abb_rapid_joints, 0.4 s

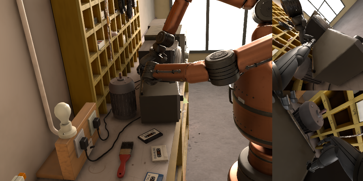R joints 12 54 -5 97 44 -22 -70, 578 -299 1007, -1 -23 -97, 100 -5 0, 42, tips 13 2 100, 13 77 102, 5 37 63, -8 34 56. L joints 24 97 64 66 -51 44 -67, 548 -93 1000, 1 -28 -96, -3 96 -28, 25, tips 47 -87 63, 23 -120 81, 3 -129 86, -15 -122 81. Torso joints 318. Camera 577 1097 1558, 4 -91 -42, -100 -1 -9
T_ROB_R: MoveAbsJ [12.0,53.6,-4.7,96.6,43.6,-21.7,-69.6], vmax, fine, tool0;
T_ROB_R: g_MoveTo 42.2;
T_ROB_R: Set_thumb [13.2,2.4,99.9];
T_ROB_R: Set_index [13.0,77.3,101.7];
T_ROB_R: Set_middle [5.3,37.0,62.6];
T_ROB_R: Set_ring [-8.2,33.7,55.5];
T_ROB_L: MoveAbsJ [24.1,96.8,63.7,65.9,-51.4,43.9,-67.0], vmax, fine, tool0;
T_ROB_L: g_MoveTo 24.6;
T_ROB_L: Set_thumb [46.7,-87.3,62.6];
T_ROB_L: Set_index [22.5,-120.3,81.2];
T_ROB_L: Set_middle [3.2,-128.7,85.6];
T_ROB_L: Set_ring [-14.9,-121.8,81.4];
Set_torso [318.4];

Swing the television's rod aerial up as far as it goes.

T_ROB_R: MoveAbsJ [11.9,56.4,-6.0,92.3,45.0,-19.9,-70.4], vmax, fine, tool0;
T_ROB_R: g_MoveTo 18.3;
T_ROB_R: Set_thumb [14.0,18.1,90.9];
T_ROB_R: Set_index [14.0,59.0,91.4];
T_ROB_R: Set_middle [5.5,36.9,63.1];
T_ROB_R: Set_ring [-8.2,33.7,55.4];
T_ROB_L: MoveAbsJ [18.8,101.6,63.3,58.9,-51.2,42.3,-68.9], vmax, fine, tool0;
T_ROB_L: g_MoveTo 25.0;
T_ROB_L: Set_thumb [47.7,-87.3,62.6];
T_ROB_L: Set_index [22.5,-120.6,80.9];
T_ROB_L: Set_middle [3.3,-128.8,85.4];
T_ROB_L: Set_ring [-14.8,-121.8,81.5];
